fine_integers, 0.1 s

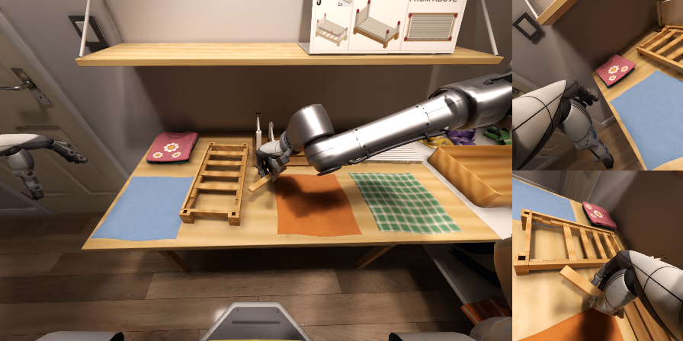R 515 -39 870, -5 -5 -100, 71 70 -8, 17, tips 16 34 134, 25 67 135, 6 67 135, -11 66 131. L 431 496 960, 0 0 -100, -100 0 0, 104, tips 9 10 133, 25 -112 135, 6 -113 135, -11 -113 131. Base. Head 0 45. Camera 135 2 1276, 71 0 -71, 0 -100 0
51452,-3892,86961,-11991,-28706,1086,1713,1579,3358,13383,2506,6697,13534,609,6684,13543,-1091,6595,13088,43142,49592,95991,22199,-22194,-6,10370,877,990,13310,2490,-11246,13484,644,-11256,13531,-1138,-11326,13128,0,0,0,14,7857

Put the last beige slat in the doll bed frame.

50206,-1186,86982,-13741,-27671,1174,216,1475,5047,12906,2383,5731,13236,580,6233,13330,-1081,6334,12994,43148,49590,95983,22206,-22204,-3,10370,877,990,13309,2490,-11246,13485,644,-11257,13531,-1138,-11326,13128,0,2,3,18,7856
